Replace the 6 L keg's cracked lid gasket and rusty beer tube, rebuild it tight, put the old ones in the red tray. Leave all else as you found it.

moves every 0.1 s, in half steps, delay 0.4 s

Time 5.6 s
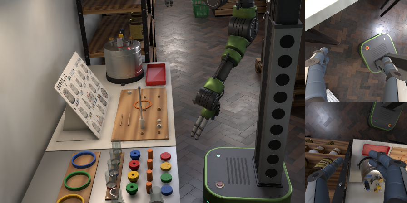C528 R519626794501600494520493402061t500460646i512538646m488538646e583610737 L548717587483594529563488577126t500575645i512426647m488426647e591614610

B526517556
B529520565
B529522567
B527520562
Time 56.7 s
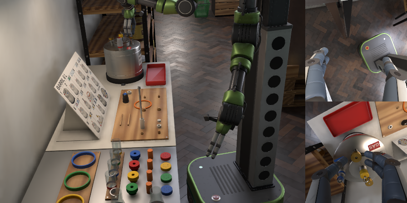C528 R463654744498600493467493406039t500471645i512528647m488528647e541610708 L556717555474594522535488593126t500575645i512426647m488426647e589614590

hold
R502500501t500505500i500495500m500495500
hold
Ri500495500m500495500
R503500500t500505500i500495500m500495500
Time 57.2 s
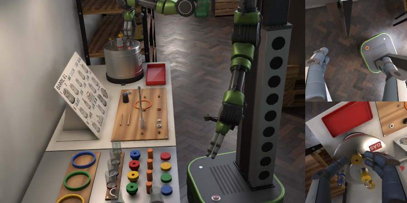C528 R463657744498600493466493406039t500471645i512528647m488528647e541610708 L556717555474594522535488593126t500575645i512426647m488426647e589614590

Rt500505500i500495500m500495500
Ri500495500m500495500
Rt500505500i500495500m500495500
Rt500505500i500495500m500498500
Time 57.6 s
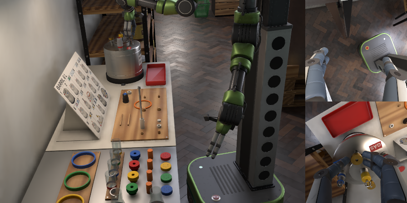C528 R463657745498600493466493406029t500477645i512522647m488522647e541610708 L556717555474594522535488593126t500575645i512426647m488426647e589614590

Rt500499500i500495500m500500499
Rt500507497i500494498m500493498
Rt500523489i500483492m500481492
Rt500529485i500478490m500476490
R502498501
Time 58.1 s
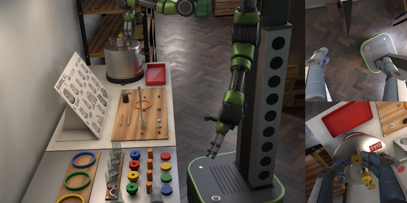C528 R463657744498600493466493406020t500480646i512517647m488519647e541610708 L556717555474594522535488593126t500575645i512426647m488426647e589614590

hold
hold
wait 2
R500496500
hold
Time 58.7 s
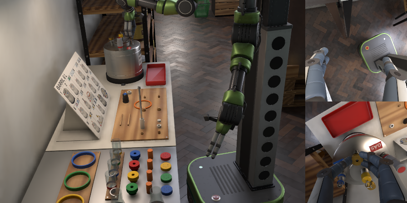C528 R463657745498600493466493406015t500483644i512515646m488517646e541610708 L556717555474594522535488593126t500575645i512426647m488426647e589614590

hold
R500496500502466501500t500529484i500476488m500475489
R498496499502432501500t500533481i500473486m500472487
R498496499502404501500t500535478i500470484m500470485
R500496500500394500500
R503496497500390500500i500468483m500472486
R508498499501390498500i500465481m500479489
R511498499502390501500i500463480m500485492
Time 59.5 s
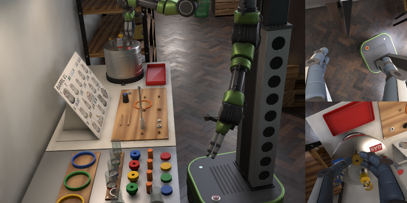C528 R463657745498600493479493403015t500483644i512516646m488516646e543611708 L556717555474594522535488593126t500575645i512426647m488426647e589614590

R511498499502394501500i500460478m500497499
R513498500502422501500i500458476m500502502
hold
Rt500530481i500457475m500506503
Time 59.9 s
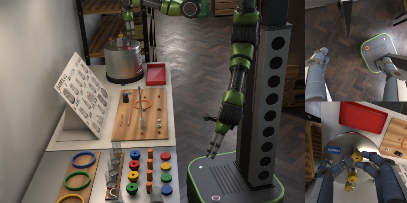C528 R461657744503600493543492410007t500485643i512521648m488499639e550612706 L555717555474594522535488593126t500575645i512426647m488426647e589614590

R513498500
Ri500456474m500507504
hold
Rt500516493i500484495m500504503
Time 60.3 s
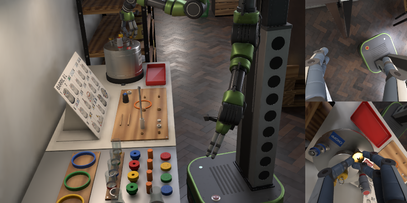C528 R461657744505600495575493434004t500488642i512522648m488496639e553613706 L556717555474594522535488593126t500575645i512426647m488426647e589614590

Rt500499500i500499500m500499500
Rt500498500i500501500m500502500
Rt500497500i500502499m500503500
Rt500498500i500503499m500506501
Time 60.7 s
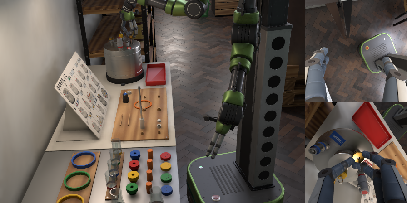C528 R461656744504600496576494436004t500488642i512522648m488496638e553613706 L556717555474594522535488593126t500575645i512426647m488426647e589614590

Rt500492501i500507499m500517505
Rt500484502i500513499m500538509
Rt500475503i500517500m500553510
Rt500474502i500524499m500562506
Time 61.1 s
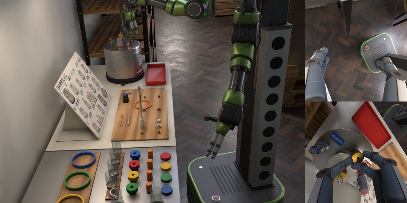C528 R462656744504600496576494436008t500484642i512524648m488494636e553613706 L556717555474594522535488593126t500575645i512426647m488426647e589614590

Rt500468501i500524499m500559498
Rt500471500i500528499m500530499
R500500497498506499500t500476500i500521500m500516501
R499498492497516497500t500486500m500503503
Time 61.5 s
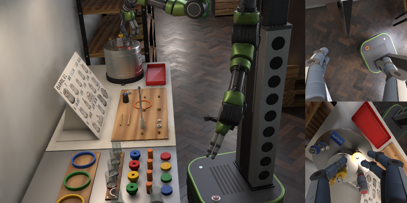C528 R463657744505600496576493435062t500461645i512541647m488539646e553613706 L556717555474594522536488593126t500575645i512426647m488426647e589614590

R500494487494528498500i500505500m500500503
R501492486493538497500t500495500i500504500m500502501
R503490484491544498500
R503492484491546495500
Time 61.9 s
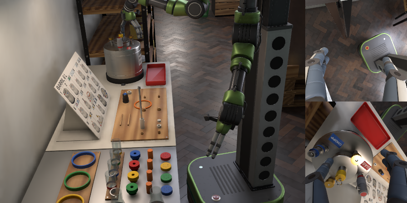C528 R463657744506600495574492433124t500430646i512570647m488572645e553613706 L556717556474594522536488593126t500575645i512426647m488426647e589614590

R503492484491546495500
R501492483491544495500
R500492482491544495500
R502492481491546495500
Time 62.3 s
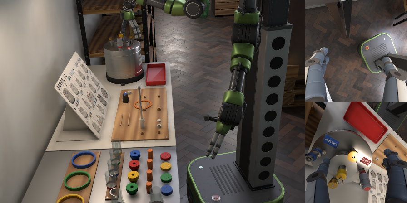C528 R463656741505599489557488419126t500425646i512574647m488574646e551613706 L556717555474594522535488593126t500575645i512426647m488426647e589614590

R502492481491546495500
R503490484493546497500
R501490483491544498500
R501492483491542498500
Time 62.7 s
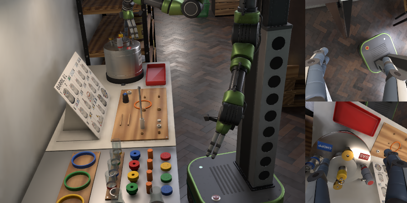C528 R462655738504598483535482408126t500425646i512574647m488574646e547612707 L556717555474594522535488593126t500575645i512426647m488426647e589614590

R503494484493538497500
R503494487493532497500
R503496484495522496500
R500496477
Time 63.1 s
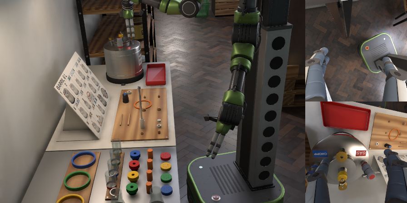C528 R462653736501598478513478403126t500425646i512574647m488574646e546611707 L556717555474594522535488593126t500575645i512426647m488426647e589614590

R487498471
R471498472
R467498468
R477500461t500503501
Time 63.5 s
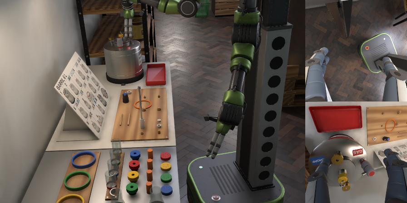C528 R462653733499597475495475403126t500425646i512574647m488574646e544611707 L556717555474594522535488593126t500575645i512426647m488426647e589614590

R503500458t500504501
R530498460t500505502
R550498476t500504501
R565500496
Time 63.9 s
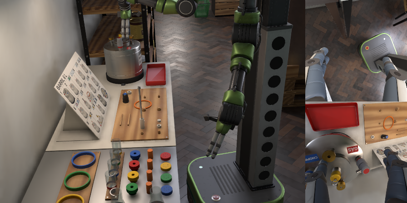C528 R458653728499597475495475403126t500422644i512574647m488574646e540610707 L556717556474594522535488593126t500575645i512426647m488426647e589614590

R555498521t500496498
R533500539t500494498
R502500545t500492497
R473502540t500493498
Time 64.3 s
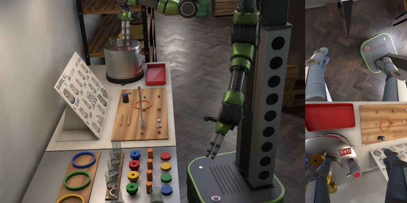C528 R462652723499597475496475403126t500431647i512574647m488574646e546612705 L556717555474594522535488593126t500575645i512426647m488426647e589614590

R453500523t500494498
R443498503
R454498481t500502501
R475498464t500504502
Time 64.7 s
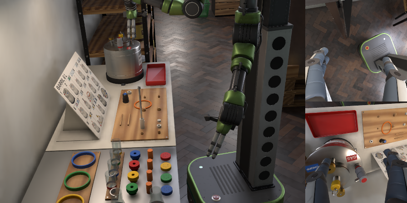C528 R467652728499597474494474404126t500426646i512574647m488574646e548612705 L556717555474594522536488593126t500575645i512426647m488426647e589614590

R504498460t500505502
R530498463t500505502
R550498479t500504502
R564500498
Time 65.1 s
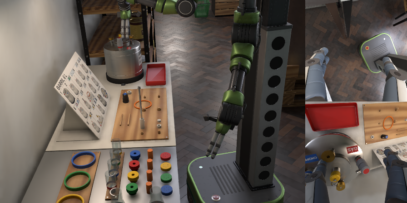C528 R457653728499597475495475403126t500420644i512574647m488574646e540610707 L555717555474594522535488593126t500575645i512426647m488426647e589614590

R555498521
R534500538t500494497
R502500545t500492496
R473500543t500493496
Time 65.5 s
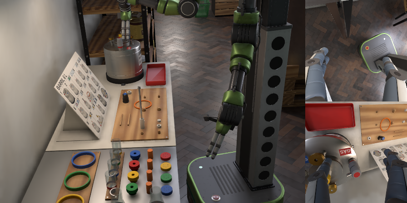C528 R462652722499597475496475403126t500431648i512574647m488574646e546612705 L556717555474594522535488593126t500575645i512426647m488426647e589614590

R453500523t500494497
R442498505
R454500481t500501501
R474498466t500503502
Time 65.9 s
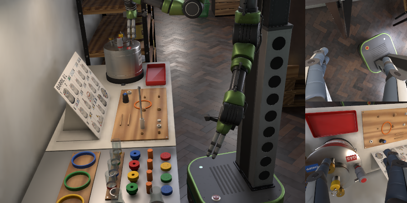C528 R466652729499597474494474404126t500424645i512574647m488574646e547612706 L556717555474594522536488593126t500575645i512426647m488426647e589614590

R492496465t500504503
Rt500504502
R505498491t500504502
hold
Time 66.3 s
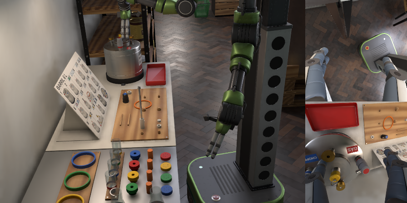C528 R457653728499597475495475403126t500421643i512574647m488574646e540610707 L555717555474594522535488593126t500575645i512426647m488426647e589614590

Rt500502501
hold
hold
R519498492t500499499
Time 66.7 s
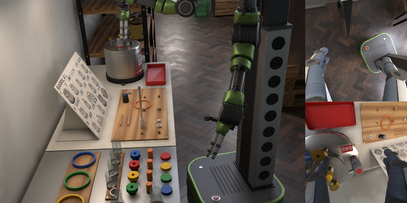C528 R457652724499597475495475403126t500426646i512574647m488574646e540610706 L556717555474594522535488593126t500575645i512426647m488426647e589614590

R537498486
R553498492t500498499
R562500506t500495498
R547498528t500492497
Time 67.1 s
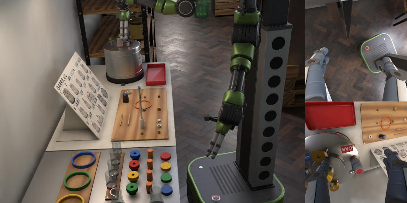C528 R458652724499597475495475403126t500427647i512574647m488574646e541610706 L556717555474594522535488593126t500575645i512426647m488426647e589614590

R526500541t500490496
R492500545t500490496
R465500536t500493497
R449500518
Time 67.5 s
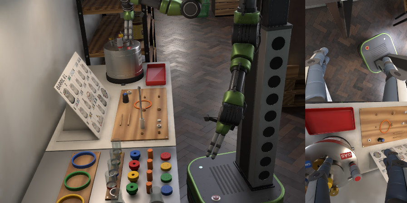C528 R466652724499597474495474403126t500431648i512574647m488574646e548612704 L556717555474594522535488593126t500575645i512426647m488426647e589614590

R447498496
R462498474t500502501
R483498463t500504502
R512496460t500505502
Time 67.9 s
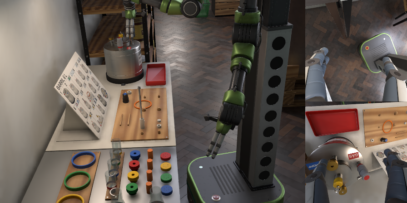C528 R463652730499597474494474404126t500419643i512574647m488574646e544611707 L556717556474594522536488593126t500575645i512426647m488426647e589614590

R536498468t500506502
R552498483t500505502
R564502500t500508504
R561500516t500512506
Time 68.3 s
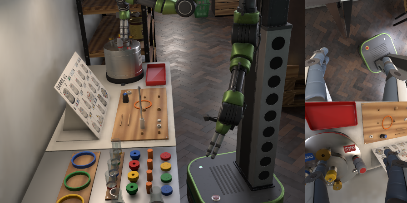C528 R458652725499597475495475403126t500421644i512574647m488574646e541610706 L556717555474594522535488593126t500575645i512426647m488426647e589614590

R554502529t500513506
R535504533t500512505
R515506533498520490500t500510504
R496506517
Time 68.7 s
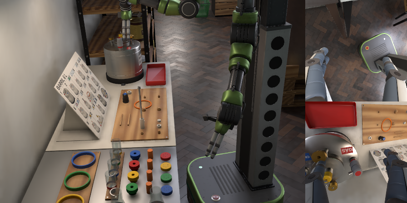C528 R460652725497597475503475403126t500419643i512574647m488574646e547612705 L555717556475594522535488593126t500575645i512426647m488426647e589614591

R473504496
R462502474
R473504457
R502504453
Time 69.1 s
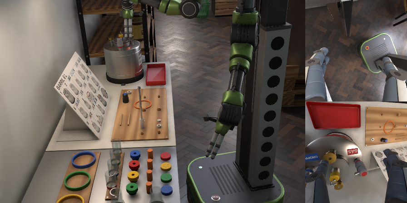C528 R463652730498597475500475403126t500424645i512574647m488574646e546612706 L556717556474594522536488593126t500575645i512426647m488426647e589614591

R533500460t500509503
R558496480
R564496503t500502500
R548496526t500496499
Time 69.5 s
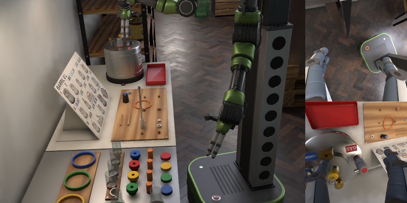C528 R457652726499597475496475403126t500426646i512574647m488574646e541610706 L555717556474594522536488593126t500575645i512426647m488426647e589614590

R521500538t500493498
R490502541t500491497
R465500533
R445500520t500489496
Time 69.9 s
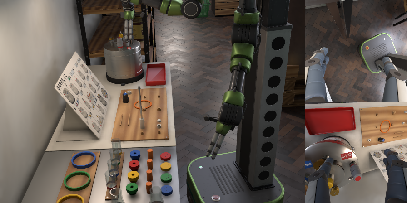C528 R466652724498597475495474403124t500433648i512574647m488574646e549612704 L556717555474594522535488593126t500575645i512426647m488426647e589614590

R432500507t500484494
R432500491t500481492
R438500481t500480491
R458500476t500481491
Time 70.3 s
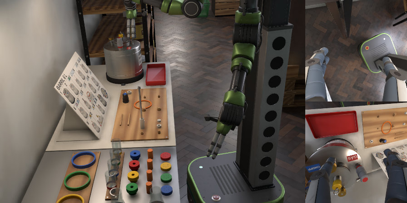C528 R467652728500597474491474404119t500438650i512574647m488574646e546611706 L557717555474594523536488593126t500575645i512426647m488426647e589614590

R479498478t500484492
R501496493t500486493
R520496511
R522496533
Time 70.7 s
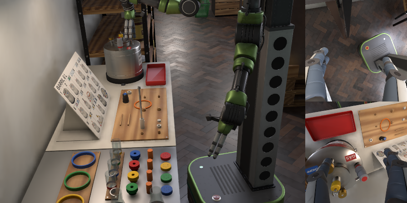C528 R465652724501597474484475405126t500426646i512574647m488574646e542610706 L557717555474594522536488593126t500575645i512426647m488426647e589614590

R515496545
R491496549
R472498541t500494497
R472500534t500505503
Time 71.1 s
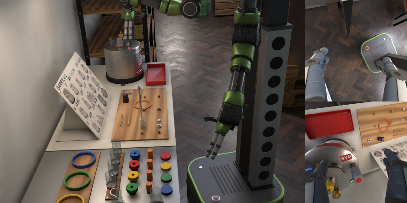C528 R466652723499597474490474404126t500424645i512574647m488574646e547612705 L555717555474594522535487593126t500575645i512426647m488426647e589614590

R483498530t500510506
R495498522t500510505
Rt500507503
R503498505
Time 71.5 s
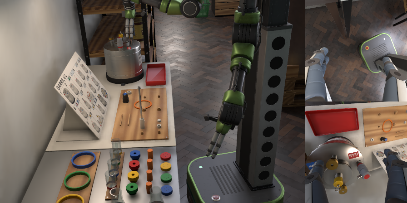C528 R463652731499597474494474404126t500414640i512574647m488574646e545611707 L556717556474594522535488593126t500575645i512426647m488426647e589614590

hold
hold
hold
hold
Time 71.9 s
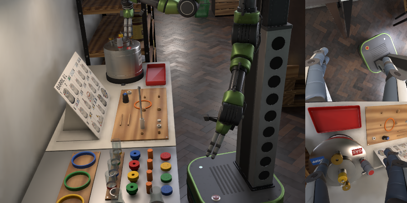C528 R462652733499597474495474404126t500424645i512574647m488574646e544611707 L556717555474594522535488593126t500575645i512426647m488426647e589614590

hold
R503500500
hold
hold
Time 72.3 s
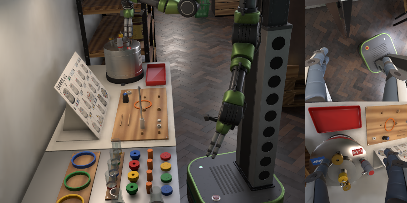C528 R462652733499597474495474403126t500425645i512574647m488574646e544611707 L556717555474594522535488593126t500575645i512426647m488426647e589614590

R502500504503498500500t500509500i500492500m500491500
R502502507503496500500t500513500i500488500m500488500
R502502510504494501500t500512500m500488500
R502502510504494501500t500511500i500490499m500489500
R502502510506494499500t500512500i500490499m500489500
R502502510507494501500t500502500i500489500m500489500
